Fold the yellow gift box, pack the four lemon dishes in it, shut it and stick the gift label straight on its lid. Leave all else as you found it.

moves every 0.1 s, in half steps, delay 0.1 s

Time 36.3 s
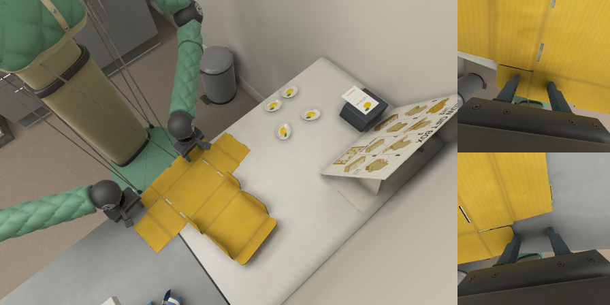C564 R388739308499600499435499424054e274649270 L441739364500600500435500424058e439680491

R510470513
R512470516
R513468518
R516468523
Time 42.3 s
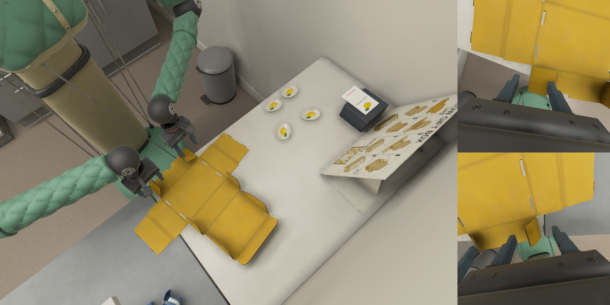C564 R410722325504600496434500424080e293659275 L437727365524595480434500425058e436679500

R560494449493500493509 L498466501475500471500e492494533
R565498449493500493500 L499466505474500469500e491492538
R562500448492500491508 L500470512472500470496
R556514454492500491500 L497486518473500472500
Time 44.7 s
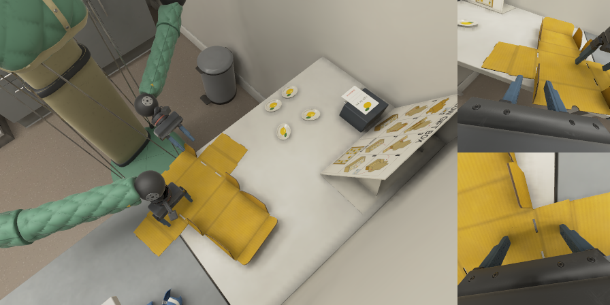C564 R431736305516598486437500423101e303660275 L436728367568547444436500423045e418679520

R500516496 L509508485500498500460
R499520503 L511506491500498500473
R499518503
hold
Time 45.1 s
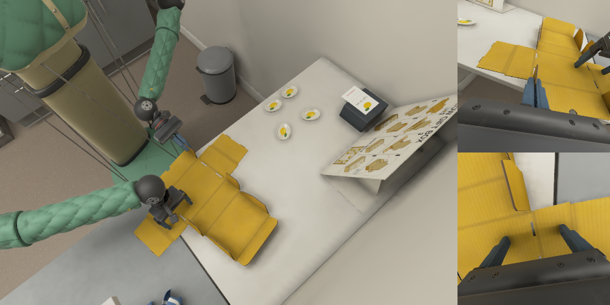C564 R431739304517598487437500422101e303660276 L437729365569547444437500422002e418680518

R498512501 L503500501501500502500
L508498498509500511500
L513494494519500524500
L515492491525500529500e545498470
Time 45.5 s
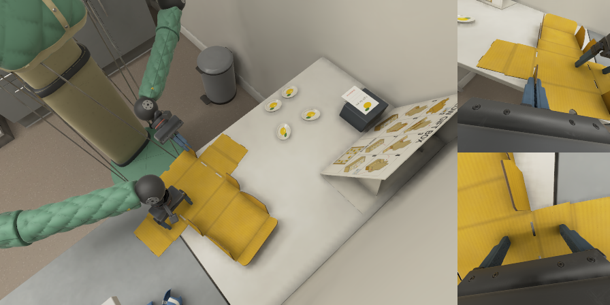C564 R431739304517598486437500422101e304661276 L438728364564556448437499422002e421680516

L517492490525500529500e548498464
L517494490524500528500e544498461
L516494488523500530500e541498456
L516496488523498530500
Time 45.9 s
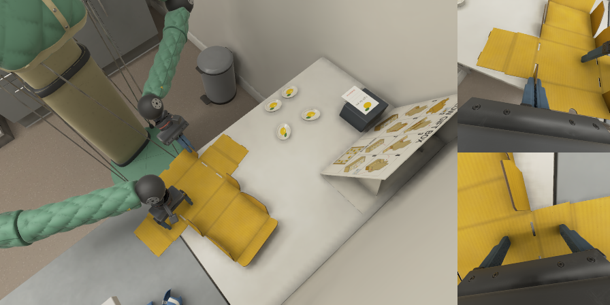C564 R431739304517598486436500423101e304661276 L441727362549577460437500423002e430679508

L518498487523498530500
L518500487523498530500
L518502487522498529500
L516504488524498528500
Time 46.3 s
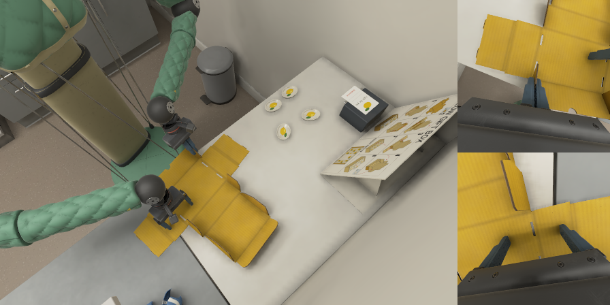C564 R431739304517598486436500423101e303661276 L444726360529592475437500423002e436679498

L518508487524498528500e529500440
L518510487524498528500
L516512488521498527500
L516516488522498529500
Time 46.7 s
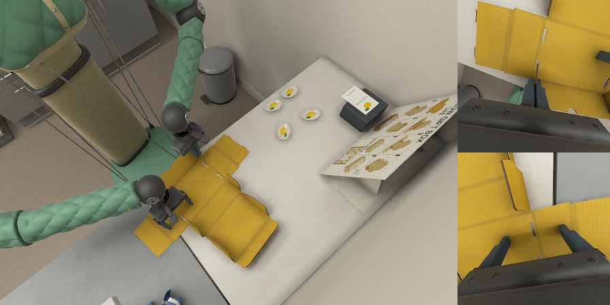C564 R431739304517598486436500423101e303661276 L447726357507600493437500423002e442679486

L514518489521498527500
L514522489523500526500
L512524493523500526500
L510528494521498527500
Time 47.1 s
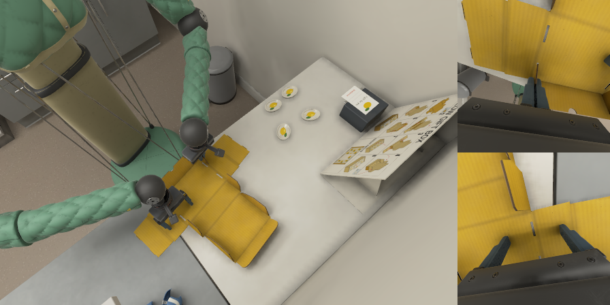C564 R431739304517598486436500423101e303661276 L450728355488599509436500423002e444679477

L509530495521498527500e523490446
L505532497521500527500e548472447
R498512504499496498500 L502530499520500525500e553466453
R498514504492496491500 L499524503512500516500e536476471
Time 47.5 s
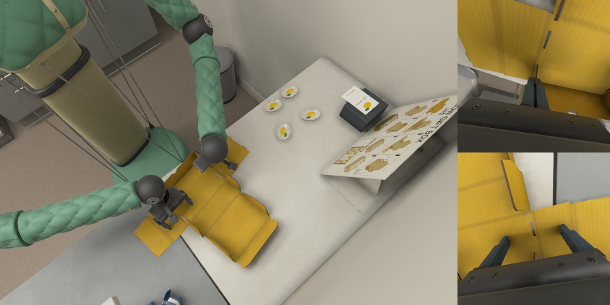C564 R431739304517598486436500423101e303661276 L453731352465590528437500422002e453674462

R496514505483496480500
R496514505480496475500 L494514509
R494514506480496475500
R494514506482496478500
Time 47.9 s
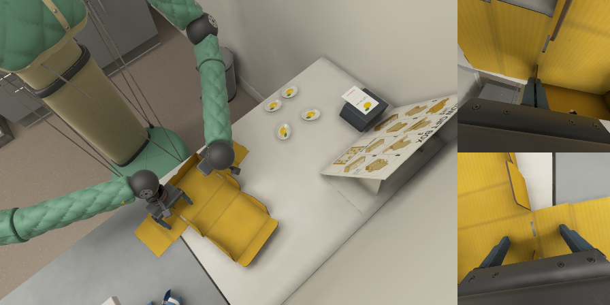C564 R431738304533591473437500423101e296662279 L453732352463588530437500422002e454673460

R494514506484498482500e480508513 L494514509499500498500
R494514506485498483500
R494514506485498483500 L494514509499500498534
R494516506492498491500
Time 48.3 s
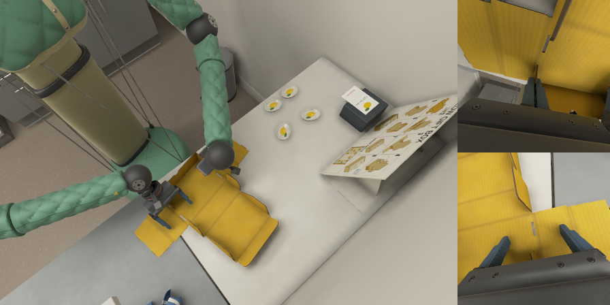C564 R431738304545581464437500422101e292664281 L453732352463588530437500422002e454673460

hold
hold
hold
hold
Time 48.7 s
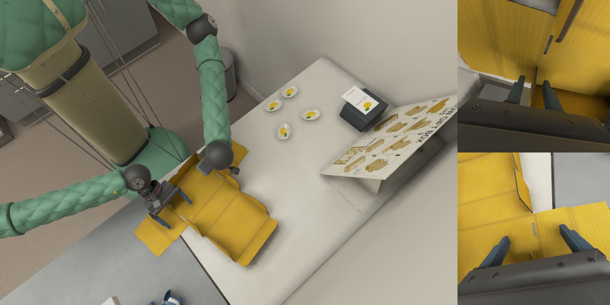C564 R431738304546581463437500422101e291664281 L452734353463588530437500422036e454673461

L502490499
L511458491e547468488
L525424480499500498500e589432481
R493516504 L547420466499500498503e606410466
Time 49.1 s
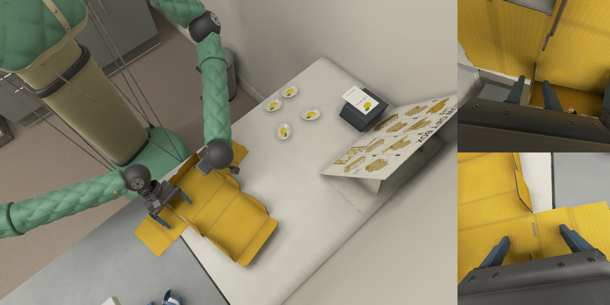C564 R431738304546581463437500422101e291664281 L455726351464589529437500422036e462667460

L560434452497500499500e597406448
L571464443e563432434
L575484435499500498500e530456423
L576496433499500498500
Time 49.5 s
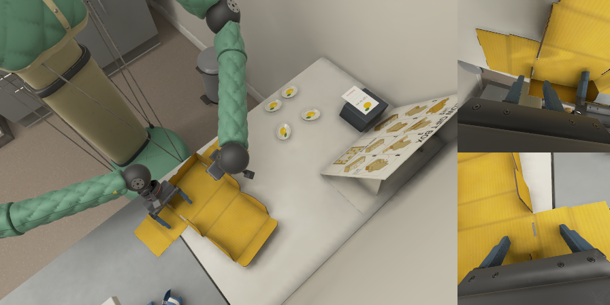C564 R431738304545581464437500422101e291664281 L467718341465589528437500422039e476654452

L580496432498500497503
L579498433
L579500433496500498500
L577510434
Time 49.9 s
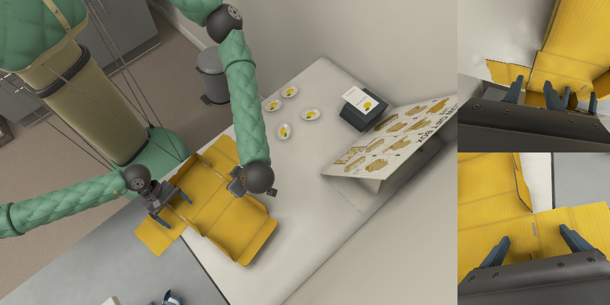C564 R431738304545581464437500422101e291664281 L483718326465590528437500422042e478648436

L570526441498500497500
L549546458
L530560477498500497503
L512544493
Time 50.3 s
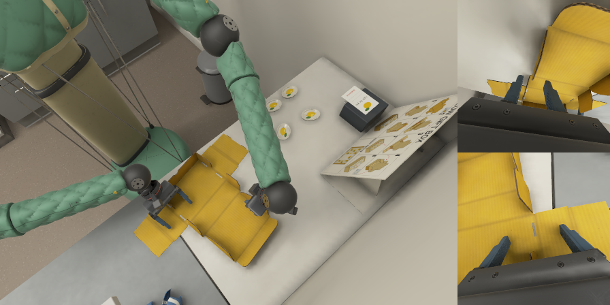C564 R431738304545581464437500422101e291664281 L497727314466590527437500422045e473643415

hold
hold
hold
hold
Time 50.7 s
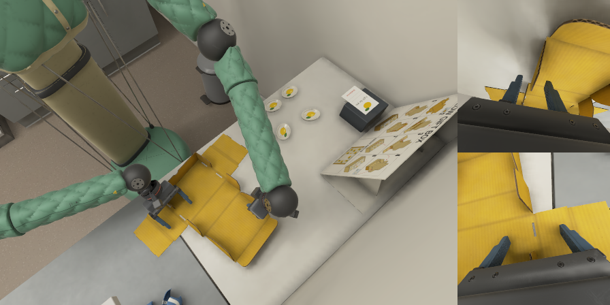C564 R431738304546581464437500422101e291664281 L497729314467591526437500422045e473643414

hold
L497520502499500498485
L493538504499502498464e483500468
L491536508
L495520508
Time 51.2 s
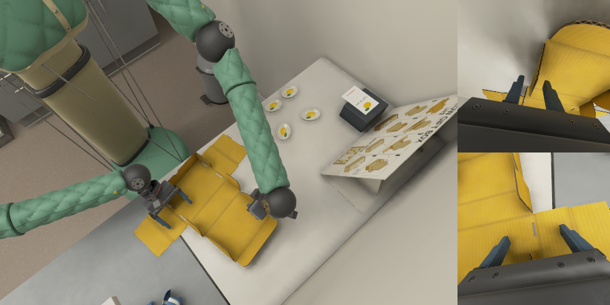C564 R431738304546581464437500422101e291664281 L496734314468591527436500423017e471644412

L494508506
hold
hold
L499496503500500500492
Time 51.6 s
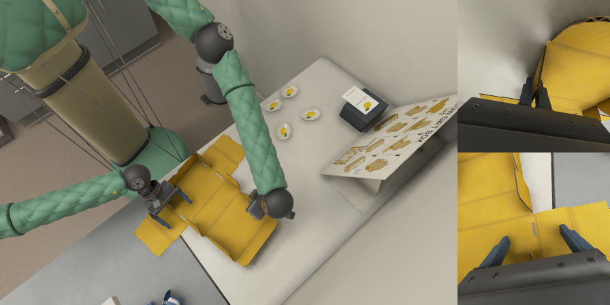C564 R431738304546581464437500422101e291664281 L496736315468591526436500423008e471644413

hold
hold
hold
L500494504499500498500
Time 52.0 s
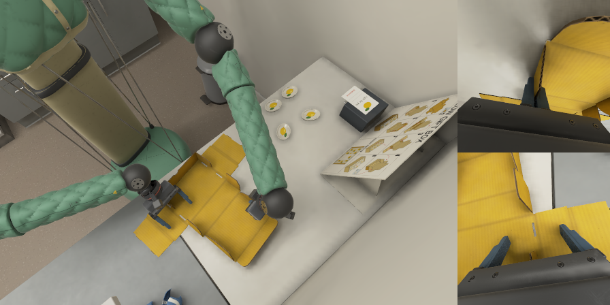C564 R431738304546581464437500422101e291664281 L496736315468591527436500423002e471644412

L499480505490500487500
L495462508480500475500
L493452511474500469500
L489448513474500469500
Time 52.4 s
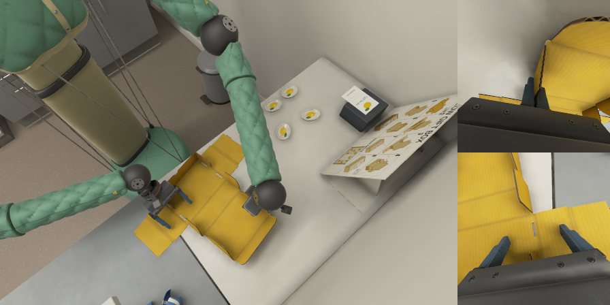C564 R431738304546581464438500422101e291664281 L495732315480596517437500422002e474646422

R495516503495500496500 L485452514475502471500
L483452515475502471500
L480456517475502471500e516500568
L476458519475500471500e512500565
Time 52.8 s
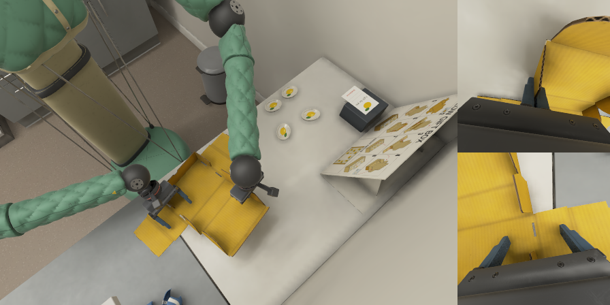C564 R431738305547581465438501421101e291663281 L492722318506600496437500423002e480648446

L474460523476500472500
L471462525476502472500
L469466526476502472500
L467470527475500471500
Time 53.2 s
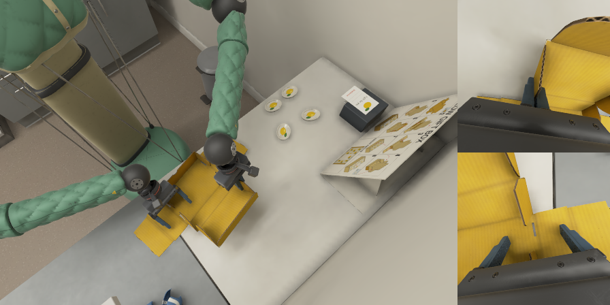C564 R431738305546581464438501421101e291663281 L487715322526594479437500423002e481649457

L466476528476500472500
R496516500495502496500 L464478529475502471500e487516552
L462482530478502471500e485516549
R497514499494502494489 L462486530476502472500e477520547
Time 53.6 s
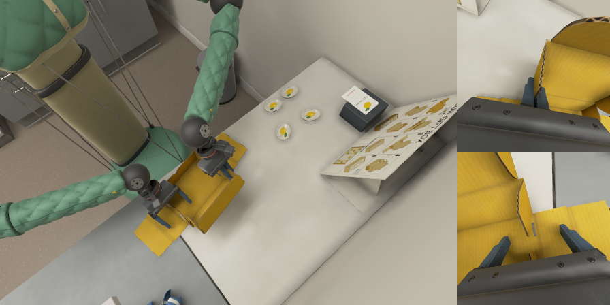C564 R431738305546581464438500422101e291664281 L480709329548579461437500422002e478653473

R502506492487502487500 L460490531475502471500e470524547
R507496484483504480461 L459492532477502470500e469526545
R507496484484502482500 L456498532477502470500e464530541
R503504489491500489465 L458504531477502470500e462528537
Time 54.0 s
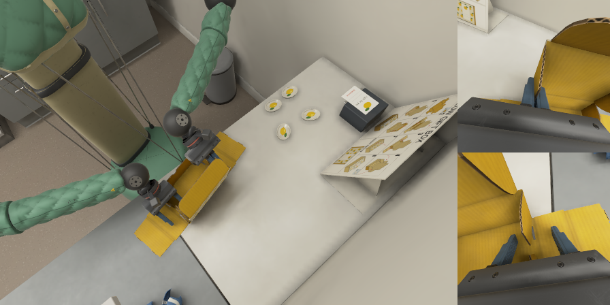C564 R431736303551576459437500422062e289664282 L473707334562560450437500422002e473657481

L458508531477502470500e463528535
L461510528478502471500e464526529
R499508498495502496466 L473510517487502482500
hold
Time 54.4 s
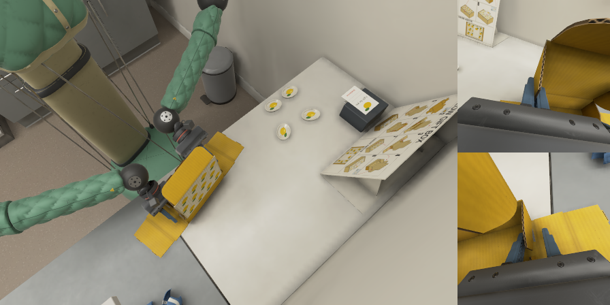C564 R432736302552574458437500422023e289664282 L466707340573535441437500423002e465663489

hold
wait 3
R496514498499502498500
R496520500503502505500
R494522501504500507500
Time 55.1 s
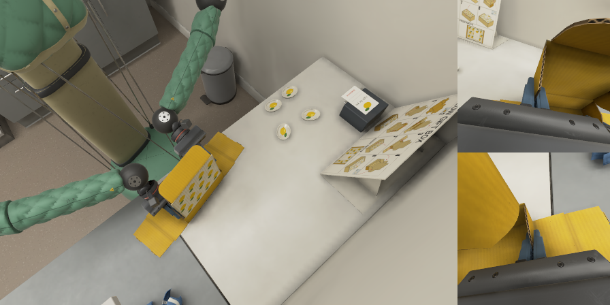C564 R432735303552574458437500422002e289664282 L465707340573534440437500423002e464664490

R494522501
hold
R494520501502502503500 L500508500
hold
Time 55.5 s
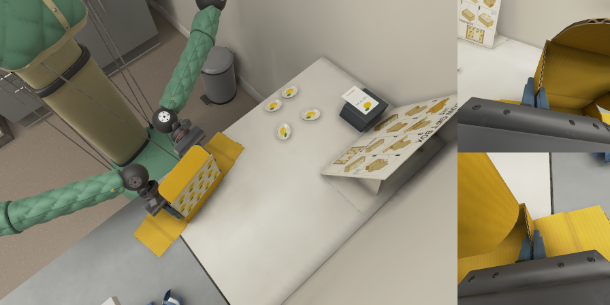C564 R432736303551576459437500422002e289664282 L465707340573534440436500423002e464664490

hold
L502506499503500505532
L506506494504500507540
L526500477510500513540
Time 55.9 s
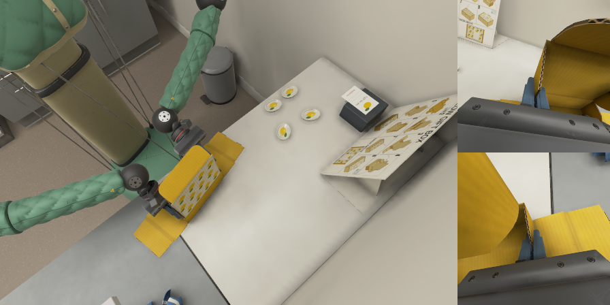C564 R432736303550576459437500422002e289664282 L465707340572535441436500423002e464663490

L545492458517500520533e535480458
L550492455521500527500e541472449
R495520499 L544506464525500529500e540472450
L541518471526500531500e534474451
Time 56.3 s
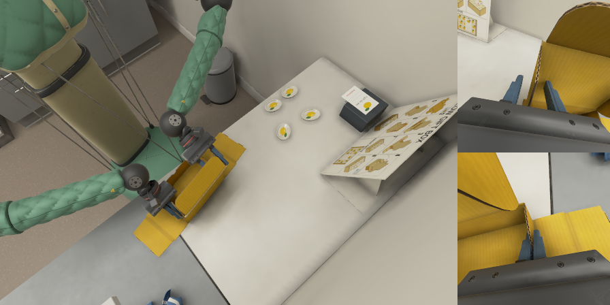C564 R431736302549577459436500423002e290664282 L474708332564555447436500423044e471659481

L535524474526500531500e530476449
L532532476526498531500e526478447
L528538481525498529500e522482447
L521544485525498529500
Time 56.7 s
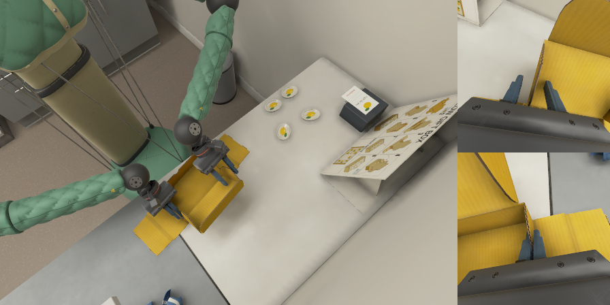C564 R431736302549577459436500423002e290664282 L481714327550576458436500423044e476654472

L515544491525500529500
L509534495524500528500
L499518503519498524500
L476482522513498513500
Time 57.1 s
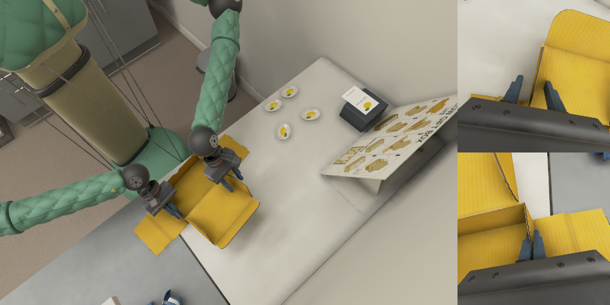C564 R431736302549577459436500423002e290664282 L483720325534590472436499423044e478652464

L452448544e513486525
L433442562
L432456572502500503500
L448480588503502512500
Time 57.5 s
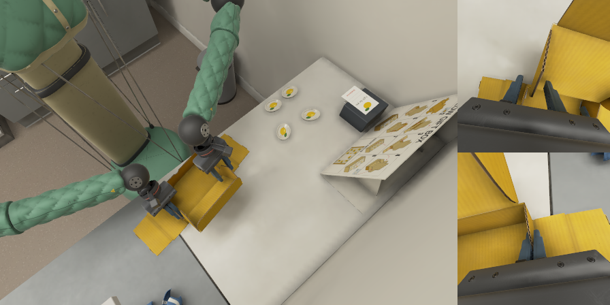C564 R431736302549577459436500423002e290664282 L471710336532591474437500423044e480651473

L477498601504502521484e509478591
R497518502 L508516605506504529500
L528522603506504534467
L541526597506504536500
